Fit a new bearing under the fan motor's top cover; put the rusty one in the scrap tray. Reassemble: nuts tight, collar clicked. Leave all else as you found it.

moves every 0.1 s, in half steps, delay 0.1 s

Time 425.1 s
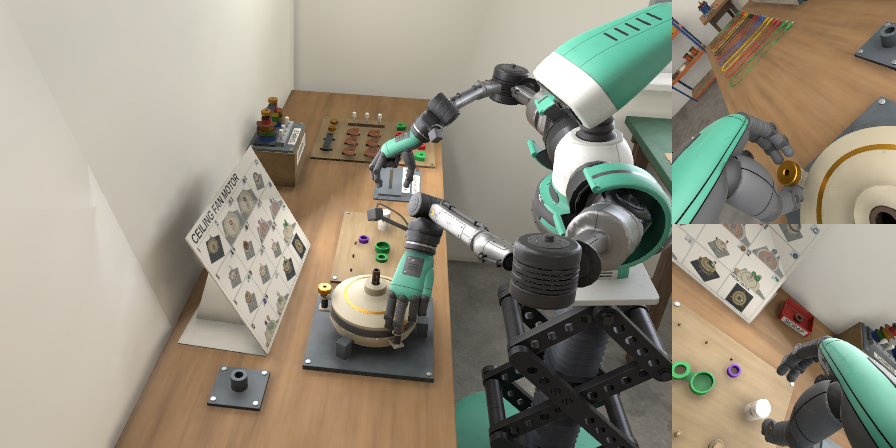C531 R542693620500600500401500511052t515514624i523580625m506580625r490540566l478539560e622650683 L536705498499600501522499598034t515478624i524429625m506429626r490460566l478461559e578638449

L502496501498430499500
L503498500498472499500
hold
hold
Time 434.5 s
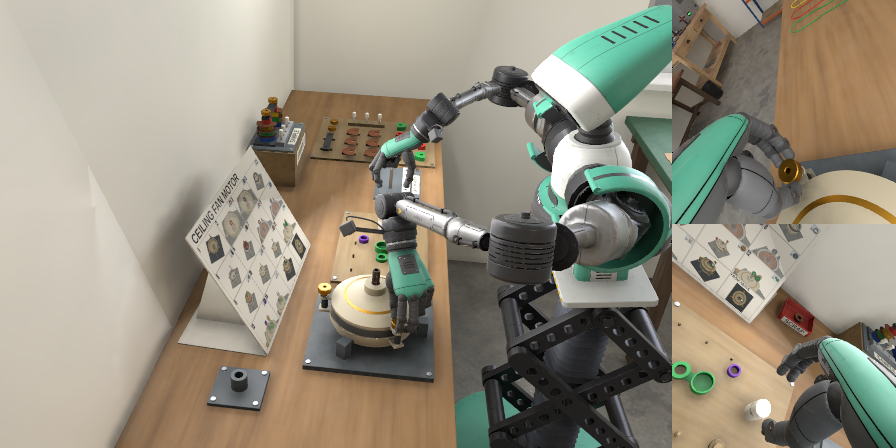C531 R542693620500600500401500511052t515514624i523580625m506580625r490540566l478539560e622651683 L536705498500600501472500596023t516473624i524433625m506435626r490460566l478461560e573634456

L503500500500572500500t500497500i500502500m500502499e523492475
L504500498500604500500t501488497i499507499m500507497r500500498l501500498
L503498497500614500500t502479493i499512497m499512495r500500497e560502441
L501500498500616500500t503472489i498515495m499515493l501500497
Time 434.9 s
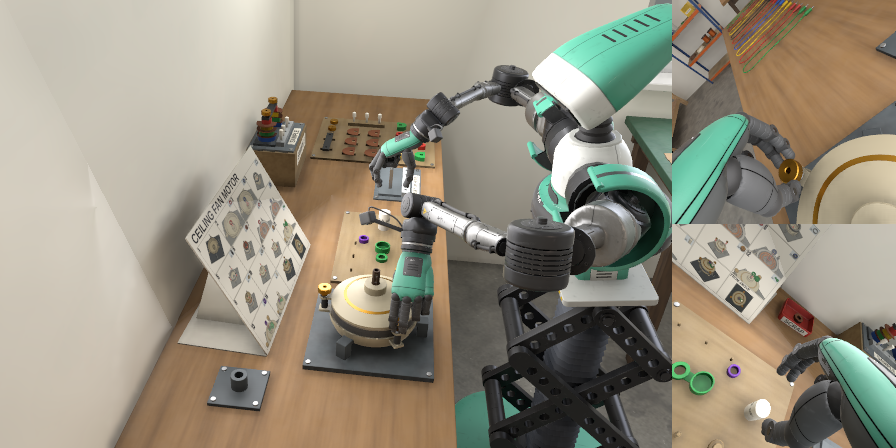C531 R542693620500600500401500511052t515514624i523580625m506580625r490540566l478539560e622650683 L537705498500600501528499596020t516470624i524434625m506436625r490460565l479461559e578634451

L500498500500618500500r500500497e597552422
L500498500500616500500t502472489i498516495m500515494r500500497l501500497
L500498500500614500500
L500498500498610499500r500500497l500499498
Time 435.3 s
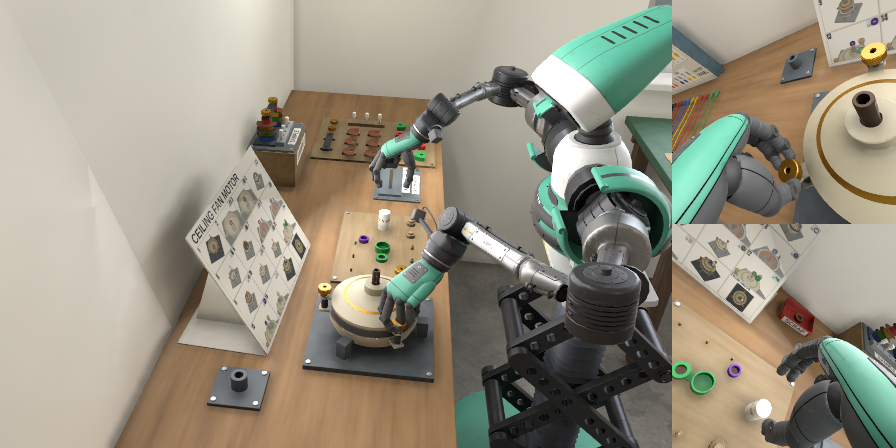C531 R542693620500600500401500511052t515514624i523580625m506580625r490540566l478539560e622651683 L537706498501600501591499540018t516469624i524435625m505437625r490460561l479461555e598643435

L500500500499604502500t502472488l500500498
L499500502500600500500e567532486
L499500502501596498500i497514495r500499498l500499498
L499500502501596498500
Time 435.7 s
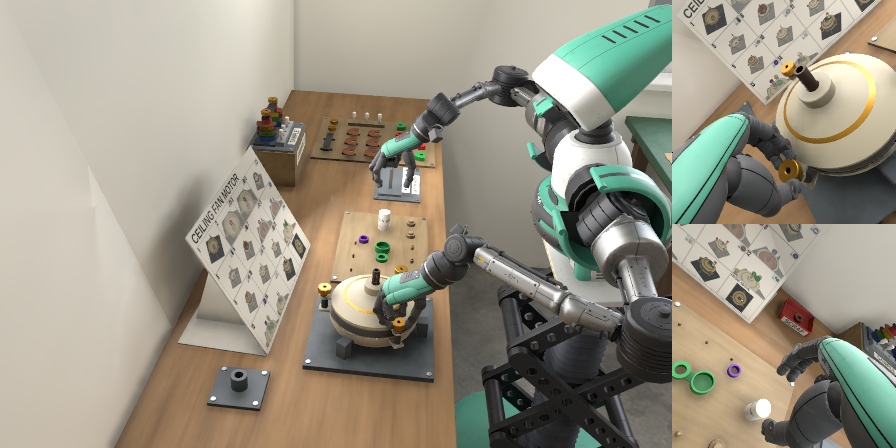C531 R542693620500600500401500511052t515514624i523580625m506580625r490540566l478539560e622651683 L536705497501600499594499466017t516469624i525436625m505437625r490460559l479461553e618654429

L499500502500596500500
L500500503500596500500r500499499l500499499
L500500503500600500500
L500500503498608499500
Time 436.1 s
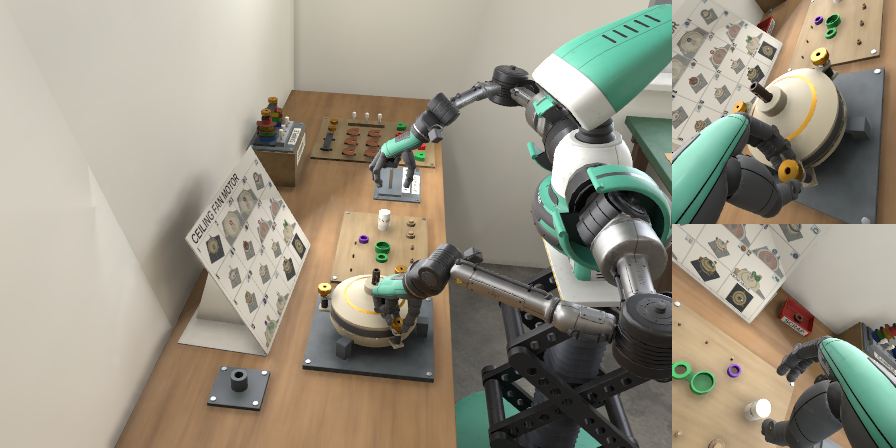C531 R542693620500600500401500511052t515514624i523580625m506580625r490540566l478539560e622651683 L536705497500600500549500413017t516469624i524436625m505438625r490459557l478459552e616653429

L500500503500614497500r499499499
L500500503501618498500
L500500503501618498500e401468550
L502498504500618500500
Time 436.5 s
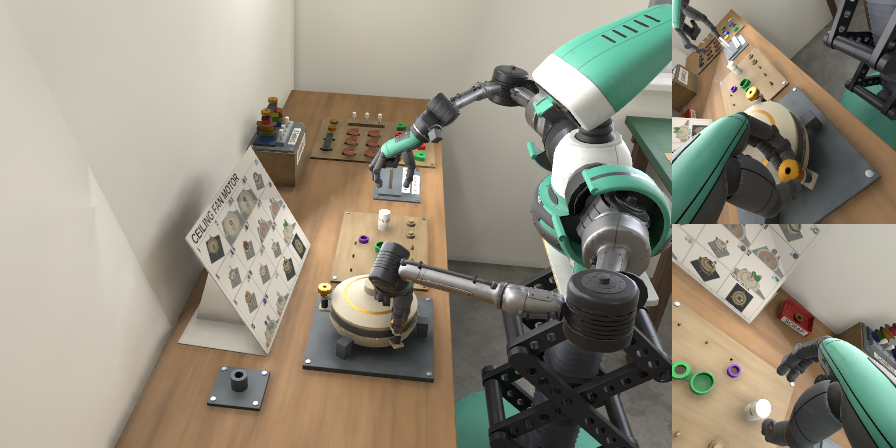C531 R542693620500600500401500511052t515514624i523580625m506580625r490540566l478539560e622651683 L535705497500600500468500405017t517470624i524436625m505438625r490458556l478459551e598646435

L502498504498618499500
L503498503498618499500e422482565
L503498503498618499500e436472564
L503498500497618500500t498471488i497515495m500512494r500499499
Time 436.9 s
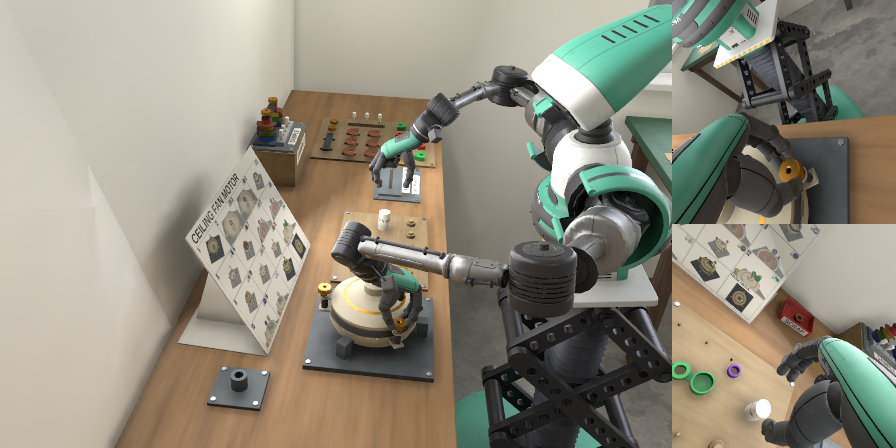C531 R542693620500600500401500511052t515514624i523580625m506580625r490540566l478539560e622651683 L536706498500600501407500464017t519469624i524435625m505439625r490458556l478459551e580641447

L503498500497612500500e466480544
L501496498498586499500t495472489
L501500498500482500500
Lt493473489i498517494
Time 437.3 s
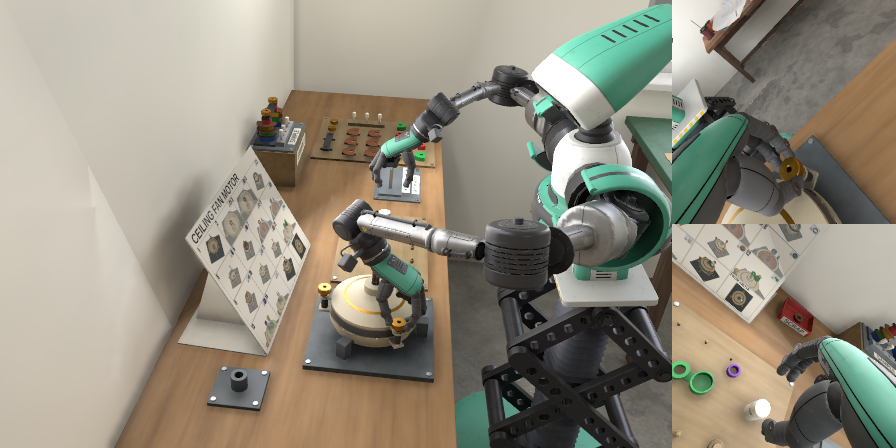C531 R542693621500600500401500511052t515514624i523580625m506580625r490540566l478539560e622651683 L536706499500600500404500528016t521469624i523434625m505439625r490457556l478458551e572637457

hold
hold
hold
L502500501500512500500
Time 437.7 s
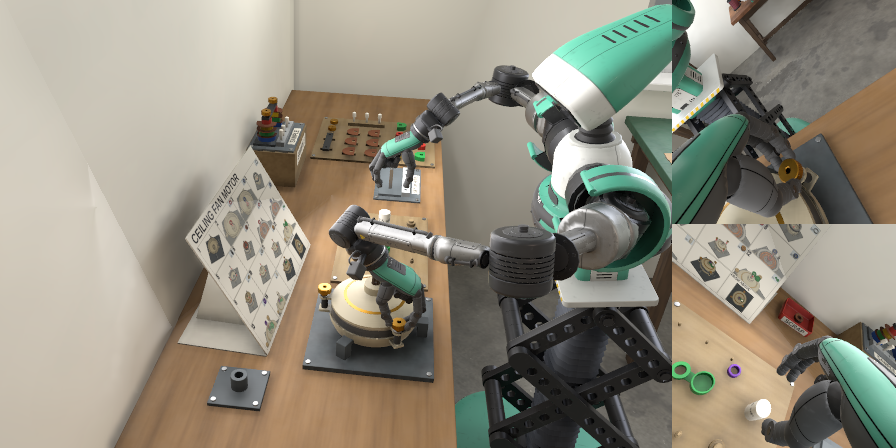C531 R542693620500600500401500511052t515514624i523580625m506580625r490540566l478539560e622651683 L536706498500600501400500508017t517469624i524435625m505439625r490457556l478458551e573639455

L502500501498524499500
L502500501498530499500
L502498501500528500500
L503498500500524500500t494472488
